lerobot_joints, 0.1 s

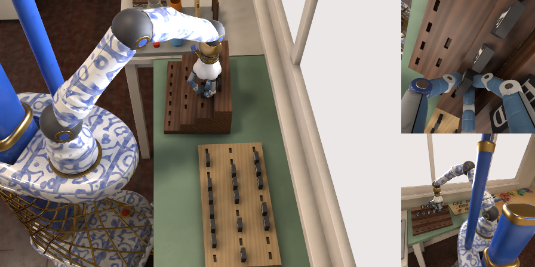R joints -39 37 21 94 -13 56 44, 339 388 121, -7 -5 -100, 94 33 -8, 15, tips 0 -19 147, 11 8 145, -11 8 145. Torso joints 519. Base. Camera 638 -535 1218, -19 55 -81, 94 33 1
{"j1.pos": -38.6, "j2.pos": 37.2, "j3.pos": 20.6, "j4.pos": 94.2, "j5.pos": -12.6, "j6.pos": 55.5, "j7.pos": 43.9, "grip.pos": 11, "thumb_x.pos": 0.0, "thumb_y.pos": -19.1, "thumb_z.pos": 146.6, "index_x.pos": 11.2, "index_y.pos": 7.8, "index_z.pos": 144.9, "middle_x.pos": -11.2, "middle_y.pos": 7.8, "middle_z.pos": 144.8, "t1.pos": 518.7, "forward.pos": 0.0, "left.pos": 0.0, "turn_left.pos": 0.0}

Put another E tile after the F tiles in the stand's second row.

{"j1.pos": -38.5, "j2.pos": 36.9, "j3.pos": 20.7, "j4.pos": 94.0, "j5.pos": -12.5, "j6.pos": 56.1, "j7.pos": 43.8, "grip.pos": 24, "thumb_x.pos": 0.0, "thumb_y.pos": -23.7, "thumb_z.pos": 146.6, "index_x.pos": 21.3, "index_y.pos": 12.2, "index_z.pos": 146.8, "middle_x.pos": -21.5, "middle_y.pos": 12.2, "middle_z.pos": 146.6, "t1.pos": 518.8, "forward.pos": 0.0, "left.pos": -0.1, "turn_left.pos": 0.0}
